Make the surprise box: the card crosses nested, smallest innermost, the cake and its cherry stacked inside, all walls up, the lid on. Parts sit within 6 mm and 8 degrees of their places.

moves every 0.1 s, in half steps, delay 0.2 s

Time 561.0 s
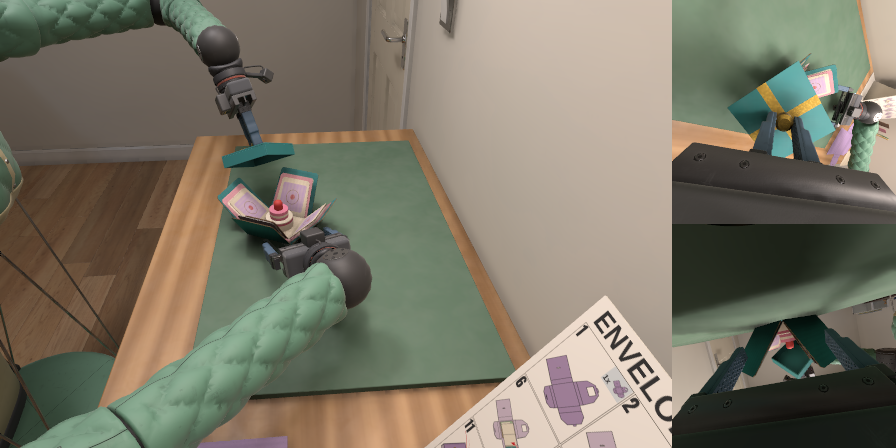C536 R479635422463534586408500460109e414601282 L456612473535580452533442426022e372566608

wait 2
R496496504 L498508500
R494496508 L498520500500498498500
R492498512 L500532500
R490498514 L500534500
R490496512 L498532498
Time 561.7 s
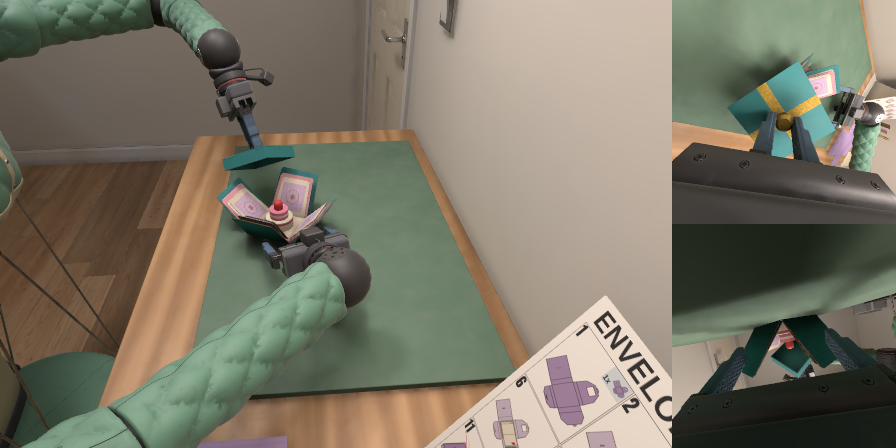C536 R478635423463534586408500460109e414601282 L456615473536580453533442426022e373567608

R492496510 L498524498
R492496512 L502508494
R490496516 L504494488e518498490
R492492516 L506486480e528492482
R494488512500500500495 L508478478
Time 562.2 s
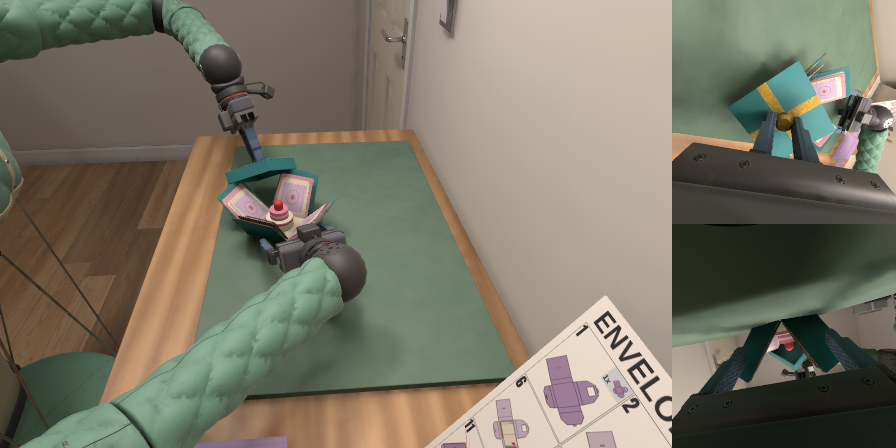C536 R477635426463534586408500460109e415602283 L457621472536580453533441426023e373571607

R494484512 L510472474502500500500
R492482512498500500489 L511472468506500502500
R490482516 L513472462508500504500
R490484516500500500490 L515474460510500504500
R490486518 L517478458512500504500
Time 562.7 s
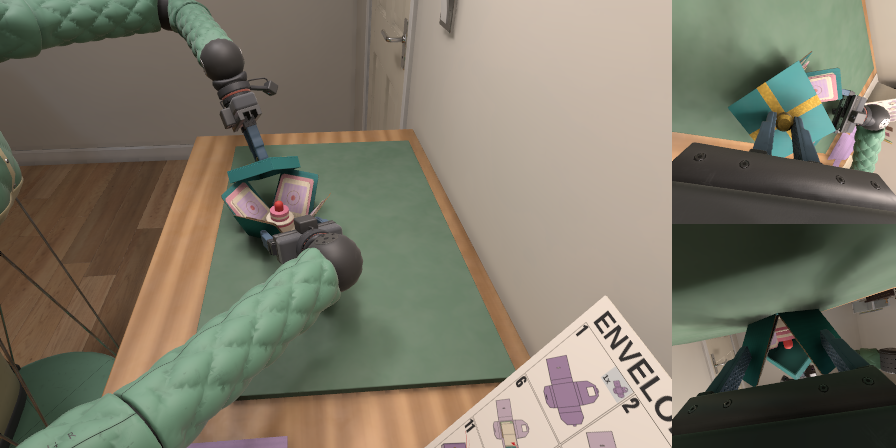C536 R475632429463535586408500460097e416602284 L459617466536581454533443425023e381568602

R490486518500500500488 L517482456514500506500
R490490518 L515486458514500506500e563470441
R490492518500500500490 L513488462514500506500e557472441
R490492516 L511492468514500506500
R490494516500500498490 L510496474514500506500
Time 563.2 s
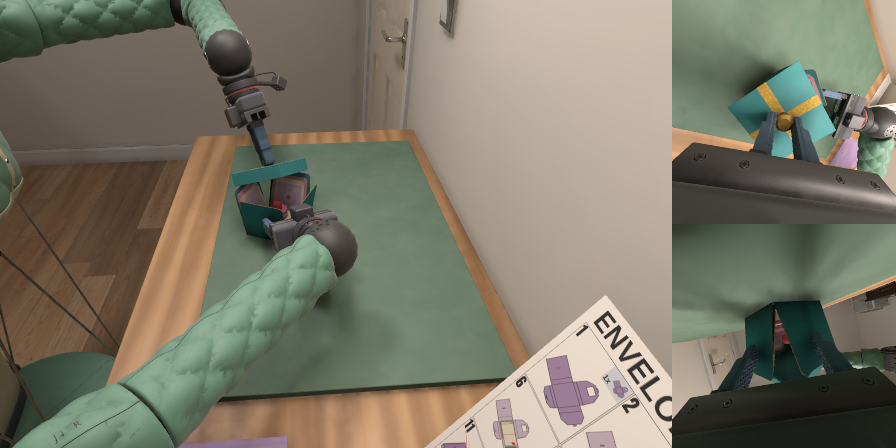C536 R474630434462535586408500460066e418601286 L465612453531588465536455418022e398559587

R492496510500500500490 L508504480520498508500
R496498506 L504508486526498512500
L502512488530500514500
L504510488532500513500
L502512492530500514500
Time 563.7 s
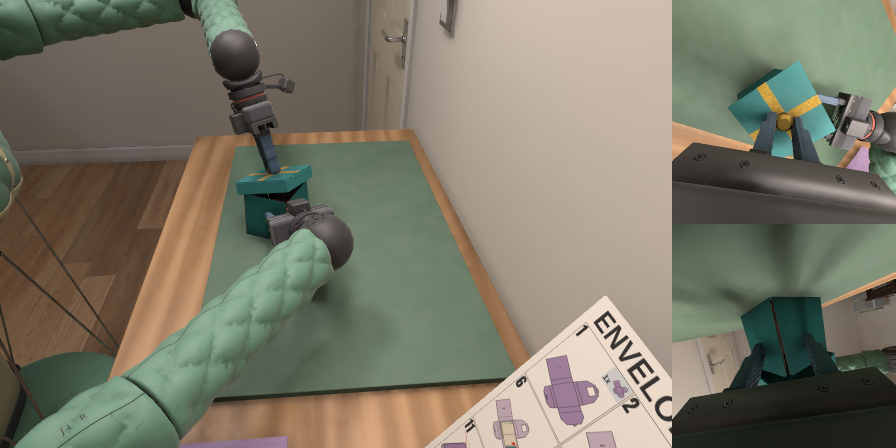C536 R472629436462534586408500460055e418602287 L467613448525595479539470413023e407554576

L500510494526500512500
L498508498520500508500
R498496500 L498502500512500504500
R500496496
R502496490 L498498502
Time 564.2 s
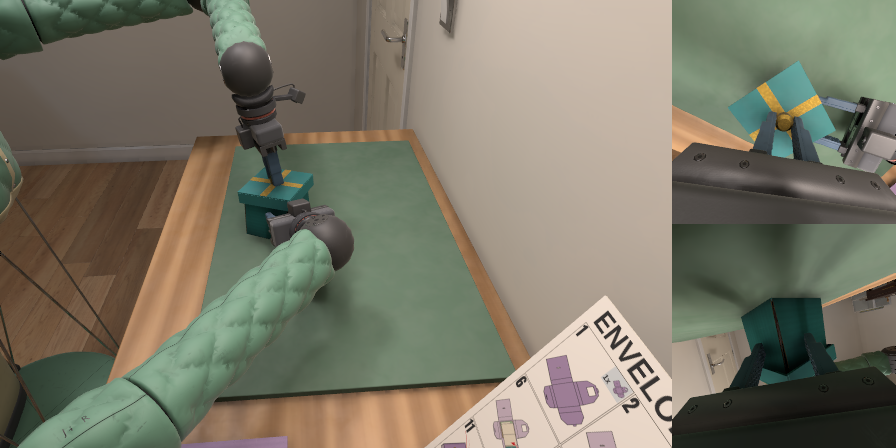C536 R472629436462534586408500460055e419602287 L468616445514599503541497409022e416547562

R506496480 L498498502500500500500
R510496472
R513496468
R514498470
R510498474
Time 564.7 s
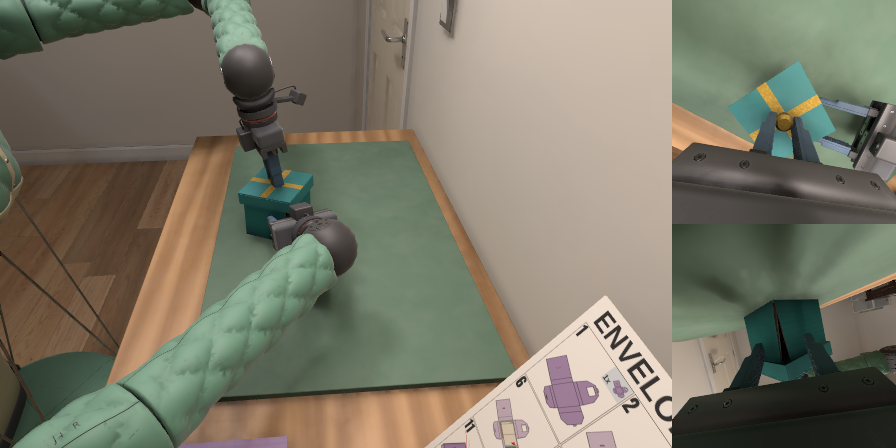C536 R474629431462534586408500460055e416601284 L468617446513599506541500409022e417546560

R506498482
R502496490
hold
hold
hold
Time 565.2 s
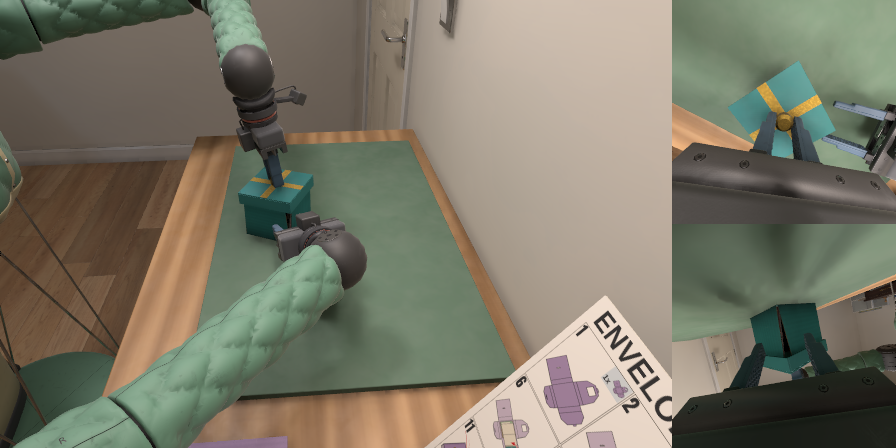C536 R477629426462534586408500460055e415600283 L468617446513599505541499409022e417546560

R498498502
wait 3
L496498502500500502500
L494498504
L494502504502500502500
L496506504
L498508502
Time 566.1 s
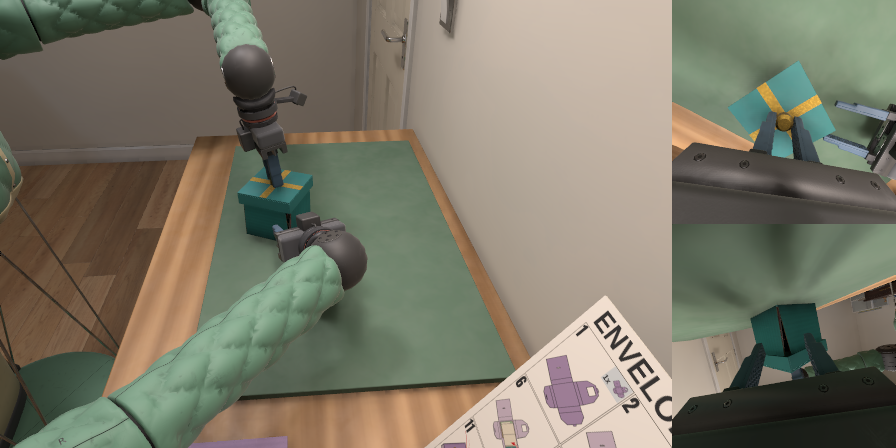C536 R477629426462534586408500460055e415600283 L468617446512599506541500409022e417547560

L498508502
hold
hold
hold
L498502500
L498498500498500500520
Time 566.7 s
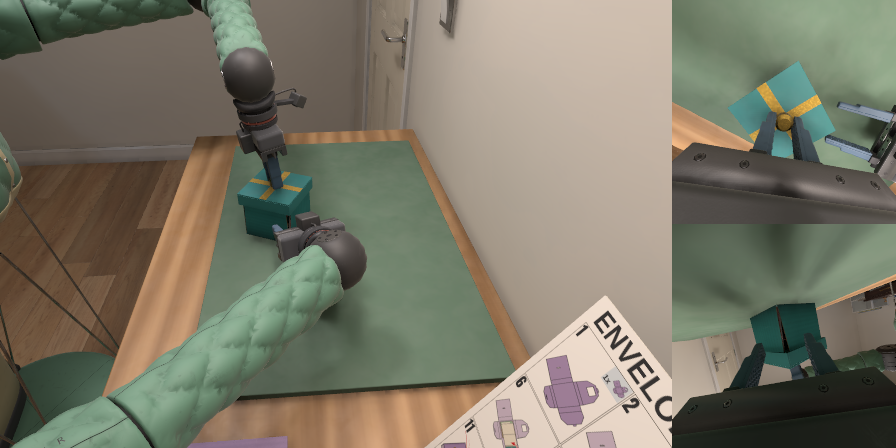C536 R477629426462534586408500460055e415600283 L468618446512599506541501409023e417547560

hold
L496498502
L496498502500500500500
hold
hold
R498496500 L498494500
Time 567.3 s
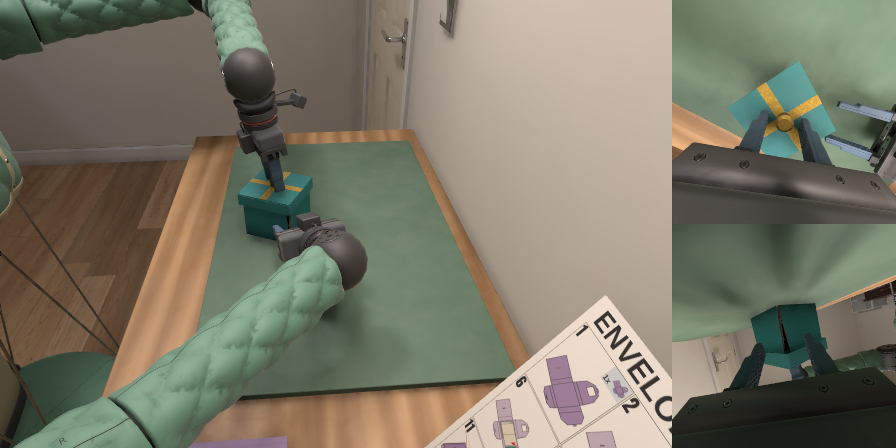C536 R477629426462534586408500460055e415600283 L468618446512599506541501409043e417547560

R500490496 L498482502
R502482492 L498468502
R506470482 L494446502e498476498
R510460474e504484496 L488428504500500500527e496464498
R513450466 L474416512
R515444462 L458416523
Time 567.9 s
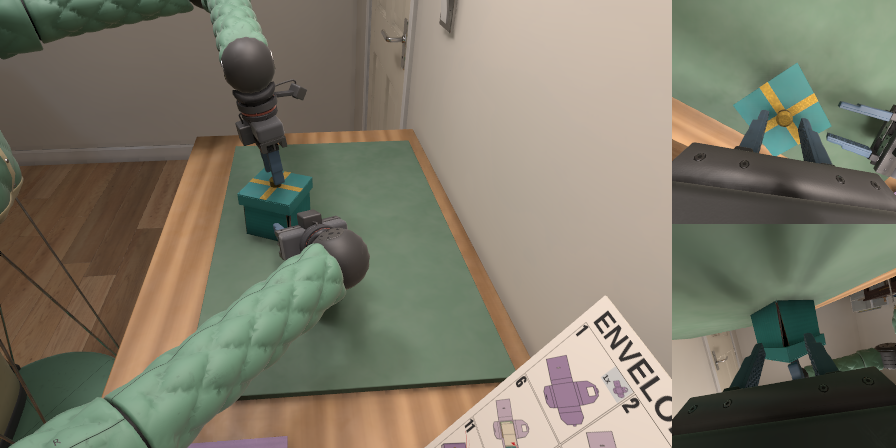C536 R478626424462534586408500460055e415599282 L468613446512599506541501409043e416544560

R513448464 L446426531
R513454468 L444434531
R510466476 L454452523
R506476484 L470468514
R502488494 L484484508
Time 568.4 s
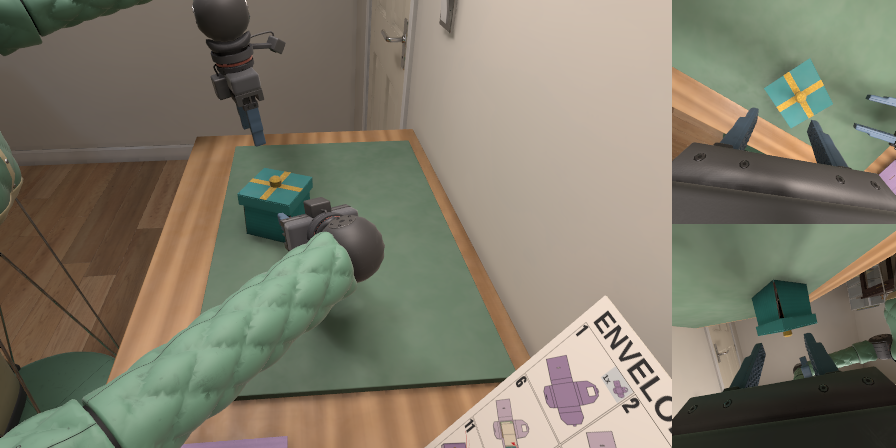C536 R482613414462534586408500460055e412592277 L456592452512599506541500409070e409532569

hold
hold
hold
hold
hold
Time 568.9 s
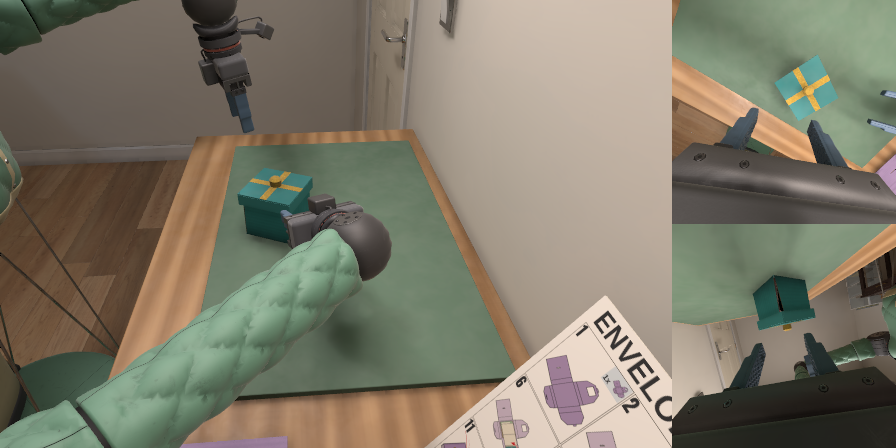C536 R483612412462534586408500460055e412592277 L454589453512599506541501409070e408531570

hold
hold
hold
hold
hold
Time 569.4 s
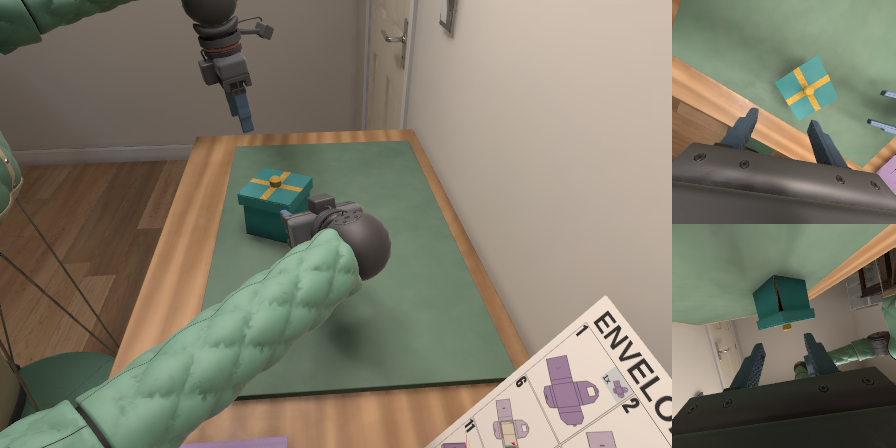C536 R483612412462534586408500460055e412592277 L454589453512599506541501409070e408531570

hold
hold
hold
hold
hold
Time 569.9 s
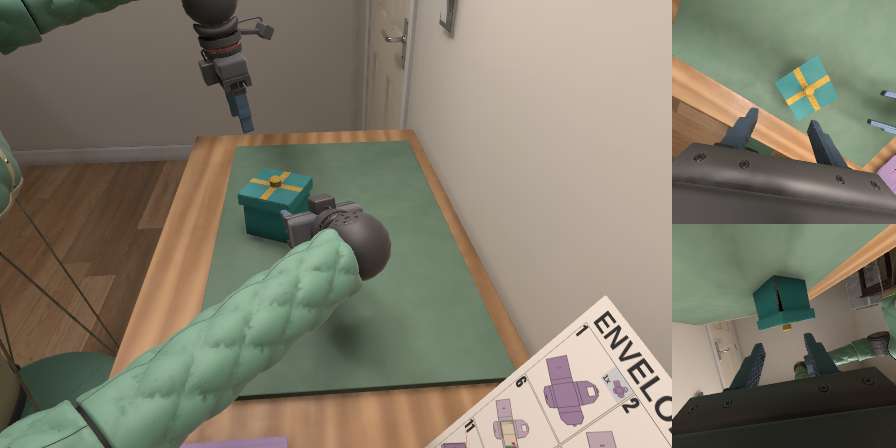C536 R483612412462534586408500460055e412592277 L454589453512599506541501409070e408531570

done
